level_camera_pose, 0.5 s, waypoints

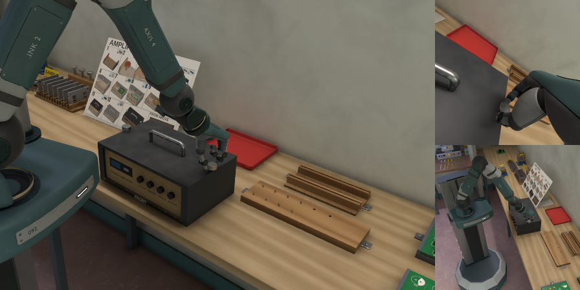R 15 581 967, 0 100 0, 81 0 58, 9, tips 15 31 124, 15 65 126, 6 44 65. Base. Camera 722, 2 48 88, 100 -5 0
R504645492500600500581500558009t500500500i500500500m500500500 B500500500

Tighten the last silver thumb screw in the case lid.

R504645492500600500581500558016t496496500i504505500m500500501
